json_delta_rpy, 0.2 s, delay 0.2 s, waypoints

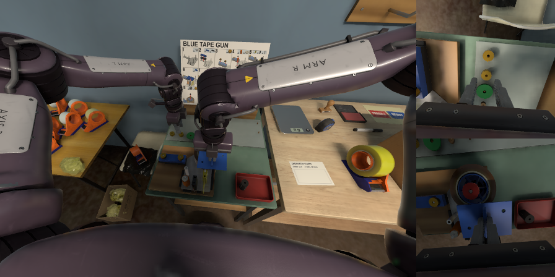R 375 17 1004, 1 -1 -100, 0 -100 1, 5. L 561 190 935, -1 0 -100, 100 0 -1, 33. Base. Head 6 53. Camera 131 8 1438, 60 6 -80, 10 -100 0

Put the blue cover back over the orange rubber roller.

{"right": {"position": {"x": -30.7, "y": 40.6, "z": -1.3}, "rotation": {"roll": 0.7, "pitch": 0.2, "yaw": 0.8}, "grip": 0.00}, "left": {"position": {"x": 1.6, "y": 0.4, "z": -13.3}, "rotation": {"roll": 0.2, "pitch": -0.3, "yaw": 0.1}}, "base": {"forward": -0.1, "left": -0.4, "turn_left": 0.0}, "head": {"pan": 0.1, "tilt": 0.0}}
